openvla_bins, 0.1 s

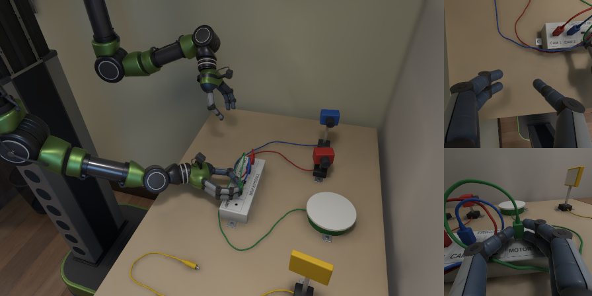R 43 110 871, 92 28 -26, -38 58 -72, 12, tips 0 -14 144, 12 16 146, -12 15 146. L 11 -127 1041, 42 81 41, -48 58 -66, 50, tips 0 34 146, 12 -33 147, -12 -33 147. Base. Camera 705, -5 -77 -64

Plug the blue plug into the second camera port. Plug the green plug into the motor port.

128 129 129 128 128 128 0 128 128 128 128 128 128 128 128 128 128 128 128 128 128 128 101 128 128 128 128 128 128 128 128 128 128 128 128
